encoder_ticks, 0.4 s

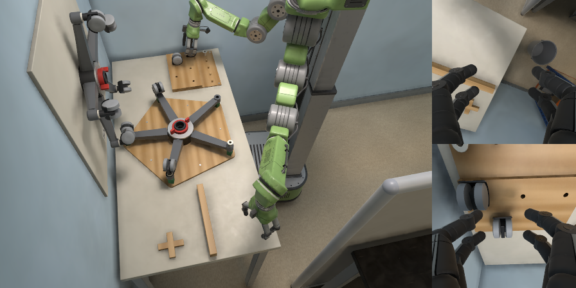R joints 21 -9 26 92 147 119 22, 478 -315 98, 25 4 -97, -14 99 1, 59, tips 19 -38 147, 18 38 147, -18 38 146, -18 -38 146. L joints 72 25 35 50 125 141 -6, 248 705 198, 0 0 -100, -51 86 0, 78, tips 18 47 146, 18 -47 147, -18 -47 146, -18 47 147. Torso joints 805. Base. Camera 426 1109 1259, -4 -57 -82, -100 6 1
2290,1947,2344,3099,3723,3405,2301,59,19,-38,147,18,38,147,-18,38,146,-18,-38,146,2866,2327,2446,2618,3476,3654,1981,78,18,47,146,18,-47,147,-18,-47,146,-18,47,147,805,0,0,2048

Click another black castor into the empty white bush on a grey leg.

2386,1981,2336,3049,3740,3395,2210,60,19,-38,147,18,38,147,-18,38,146,-18,-37,146,2866,2329,2444,2618,3477,3652,1982,78,18,48,146,18,-48,147,-18,-47,146,-18,47,147,805,0,0,2048
